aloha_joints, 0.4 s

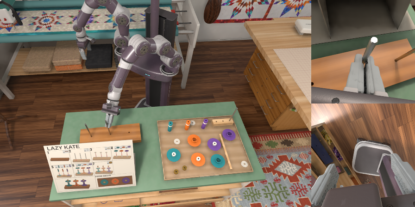R joints 58 -8 33 117 0 38 10, 205 -419 1030, 0 0 -100, -93 -38 0, 94. L joints -21 35 18 95 -105 25 -47, 598 73 992, 69 16 -71, 24 -97 1, 7. Torso joints 737. Base. Camera 993 588 2021, -53 -28 -80, -50 87 2
[-0.374, 0.604, 0.311, 1.659, -1.835, 0.428, -0.815, 0.07, 1.008, -0.135, 0.571, 2.048, -0.004, 0.656, 0.179, 1.00, 0.737, 0.000, 0.000, 0.000]

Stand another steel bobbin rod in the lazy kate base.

[-0.376, 0.605, 0.319, 1.655, -1.849, 0.430, -0.800, 0.00, 1.008, -0.135, 0.571, 2.048, -0.004, 0.656, 0.179, 1.00, 0.737, 0.000, 0.000, 0.000]
